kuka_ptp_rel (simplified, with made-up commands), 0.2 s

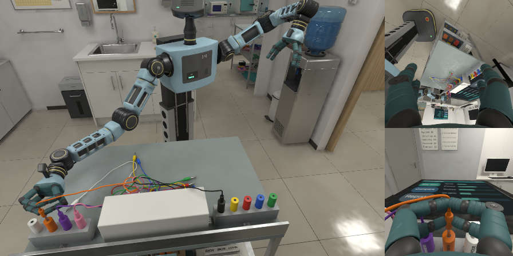R joints 16 41 67 48 86 -45 2, 417 -829 166, 88 -47 -4, -47 -88 2, 0, tips 19 -4 107, 19 5 107, -19 11 107, -19 -11 107. L joints 147 51 -124 86 -37 93 31, 452 226 426, -1 -40 -91, 100 -3 0, 112, tips 19 66 131, 19 -66 131, -19 -66 131, -19 66 131. Torso joints 746. Base. Camera 991 -684 734, -66 49 -57, 60 80 -1

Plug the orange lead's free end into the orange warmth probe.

R: PTP_REL {A1 0.39, A2 0.09, A3 0.23, A4 -1.07, A5 0.37, A6 -0.13, A7 -1.24}
